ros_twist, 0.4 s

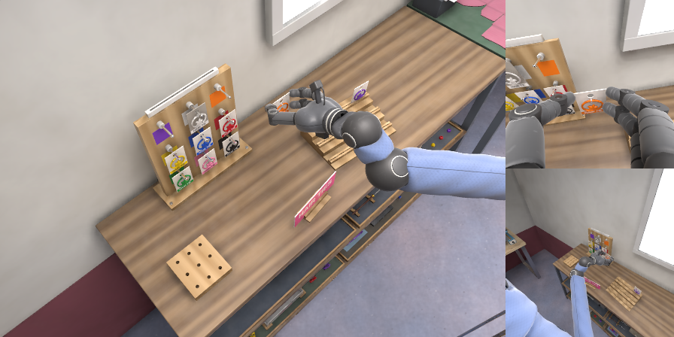R 750 -293 258, 86 -21 -46, -32 -93 -17, 50, tips 0 -37 176, 15 37 178, -15 34 178. Base. Camera 340 300 1069, 37 -41 -83, -79 -61 -5

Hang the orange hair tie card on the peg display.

twist: {linear: {x: 0.113, y: 0.186, z: 0.077}, angular: {x: 0.01, y: 0.01, z: 0.07}}
gripper: {position: 0.035}
thumb: {thumb_x: 0.000, thumb_y: 0.000, thumb_z: 0.000}
index: {index_x: 0.000, index_y: 0.000, index_z: 0.000}
middle: {middle_x: 0.000, middle_y: 0.000, middle_z: 0.000}
cmd_vel: {linear: {x: 0.000, y: 0.000}, angular: {z: 0.000}}
